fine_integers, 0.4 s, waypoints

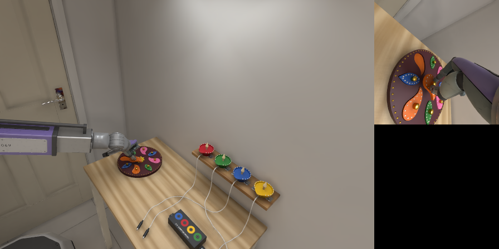R 690 -135 65, 35 -19 -91, 47 88 -1, 0, tips 15 38 122, 16 61 122, 7 33 72, -8 29 66, -17 31 58. Base. Camera 293 -934 825, 59 61 -53, 75 -66 8
68960,-13456,6461,6600,26551,-1472,0,1464,3783,12238,1615,6147,12214,680,3271,7247,-756,2948,6569,-1670,3096,5813,0,0,0

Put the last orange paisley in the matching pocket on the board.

66631,-6942,4900,6026,26700,-1191,0,1553,4429,11961,1627,5561,12099,675,3268,7231,-785,2987,6428,-1660,3097,5878,-4,3,1
